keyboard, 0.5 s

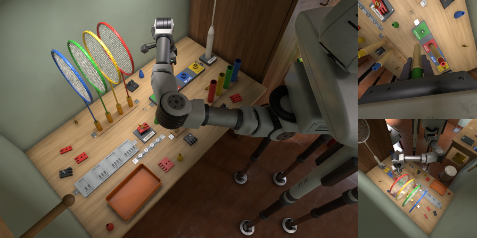R -51 847 773, 1 100 0, -40 0 92, 23. Base. Camera 1092, 0 85 52, 100 0 0

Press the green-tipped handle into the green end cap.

> a44 f32 w13 x11
